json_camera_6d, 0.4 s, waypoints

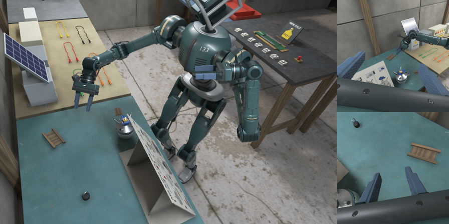R -411 -22 1123, -23 97 8, -97 -23 6, 49. L 116 -155 919, -99 2 11, 9 -41 91, 110. Base. Camera 983, 12 -71 -70
{"right": {"position": [-0.411, -0.022, 1.123], "rotation": [-0.075, 0.064, -0.995, -0.971, -0.231, 0.058], "gripper": 0.049}, "left": {"position": [0.116, -0.155, 0.919], "rotation": [-0.062, -0.912, -0.406, 0.088, -0.410, 0.908], "gripper": 0.110}, "base": [0.000, 0.000, 0.000]}

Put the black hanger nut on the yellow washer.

{"right": {"position": [-0.432, -0.020, 1.122], "rotation": [-0.106, 0.055, -0.993, -0.960, -0.264, 0.088], "gripper": 0.049}, "left": {"position": [0.117, -0.155, 0.918], "rotation": [-0.062, -0.912, -0.406, 0.088, -0.410, 0.908], "gripper": 0.110}, "base": [0.000, 0.000, 0.000]}
